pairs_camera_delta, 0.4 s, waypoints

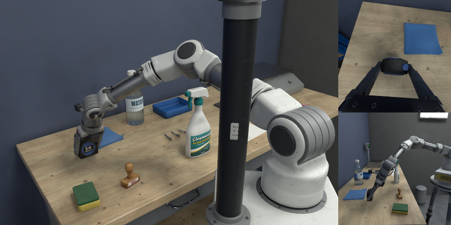R -302 132 1156, -28 62 74, 80 -27 53, 72. Camera 654, -3 -91 -42

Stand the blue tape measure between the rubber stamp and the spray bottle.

position x=+87 y=-4 z=-6 rotation rx=-0.2 ry=+0.2 rz=+0.1 grip=-10
